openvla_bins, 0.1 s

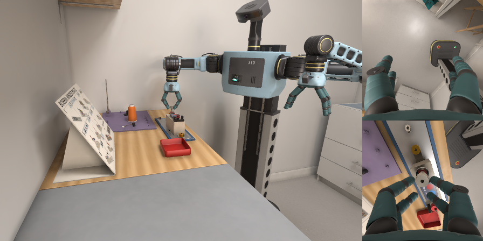R -50 -77 1200, -1 96 29, 100 3 -4, 29, tips 18 -23 131, 19 22 131, -19 16 130, -19 -18 130. L 465 -46 827, -2 96 29, -71 -22 67, 112, tips 19 66 131, 19 -66 131, -19 -66 131, -19 66 131. Base. Camera 406, 2 -96 -29

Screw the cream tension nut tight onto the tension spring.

131 127 129 129 85 115 68 128 128 128 128 128 128 128 130 128 128 127 128 128 128 128 128 128 128 255 128 128 128 128 128 128 128 128 128 128 128 128 128 128 128
